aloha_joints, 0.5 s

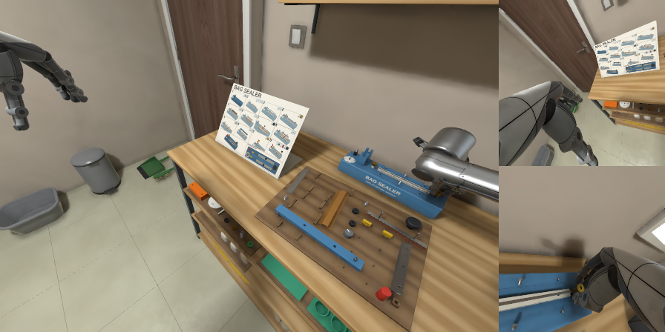R joints 47 76 -56 98 48 -96 116, 616 -599 85, 0 -4 -100, 11 -99 4, 15, tips 16 33 134, 26 67 135, 6 62 135, -11 47 60. L joints 53 112 -18 131 102 -76 48, 473 399 414, 0 0 -100, -100 0 0, 104, tips 9 10 133, 25 -112 135, 6 -113 135, -11 -113 131. Torso joints 662. Base. Camera 139 5 570, 76 5 -65, 6 -100 0
[0.924, 1.957, -0.319, 2.286, 1.783, -1.320, 0.840, 1.00, 0.009, 0.010, 0.133, 0.025, -0.112, 0.135, 0.006, -0.113, 0.135, -0.011, -0.113, 0.131, 0.812, 1.334, -0.985, 1.702, 0.834, -1.669, 2.024, 0.14, 0.016, 0.033, 0.134, 0.026, 0.067, 0.135, 0.006, 0.062, 0.135, -0.011, 0.047, 0.060, 0.662, 0.000, 0.000, 0.000]

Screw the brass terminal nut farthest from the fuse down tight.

[0.929, 1.944, -0.310, 2.278, 1.782, -1.339, 0.840, 1.00, 0.009, 0.010, 0.133, 0.025, -0.112, 0.135, 0.006, -0.113, 0.135, -0.011, -0.113, 0.131, 0.684, 1.628, -1.052, 1.807, 0.918, -0.721, 1.117, 0.21, 0.015, 0.032, 0.134, 0.026, 0.069, 0.135, 0.007, 0.070, 0.135, -0.011, 0.043, 0.070, 0.658, 0.000, 0.000, 0.000]
